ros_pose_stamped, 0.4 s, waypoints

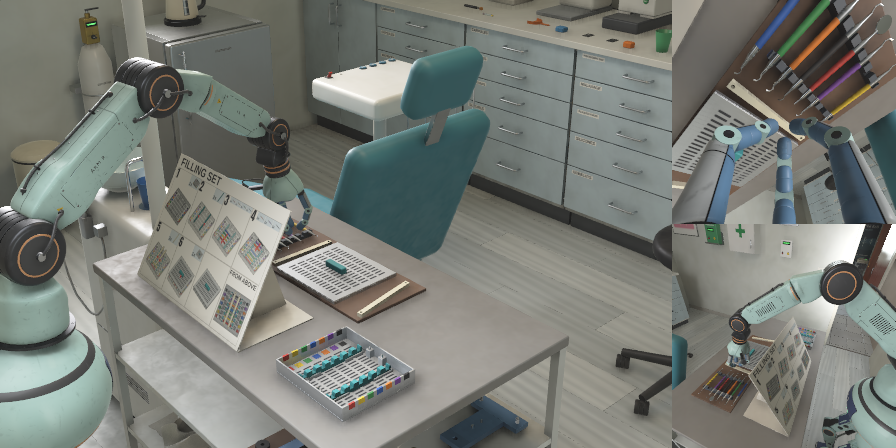R 639 85 81, 20 0 -98, 94 27 19, 16, tips 0 -16 147, 14 8 146, -13 8 146. Base. Camera -466 -1467 1015, 56 70 -44, 77 -63 -3
pose: {position: {x: 0.6392, y: 0.0848, z: 0.0814}, orientation: {x: 0.600, y: 0.793, z: 0.060, w: 0.082}}
gripper: {position: 0.0156}
thumb: {thumb_x: 0.0000, thumb_y: -0.0160, thumb_z: 0.1465}
index: {index_x: 0.0135, index_y: 0.0080, index_z: 0.1464}
middle: {middle_x: -0.0134, middle_y: 0.0082, middle_z: 0.1461}
base: {forward: 0.0000, left: 0.0000, turn_left: 0.000}

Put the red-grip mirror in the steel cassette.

pose: {position: {x: 0.6587, y: 0.1641, z: 0.0665}, orientation: {x: 0.695, y: 0.719, z: 0.004, w: 0.005}}
gripper: {position: 0.0161}
thumb: {thumb_x: 0.0000, thumb_y: -0.0159, thumb_z: 0.1463}
index: {index_x: 0.0136, index_y: 0.0082, index_z: 0.1464}
middle: {middle_x: -0.0136, middle_y: 0.0084, middle_z: 0.1462}
base: {forward: 0.0000, left: 0.0002, turn_left: 0.000}
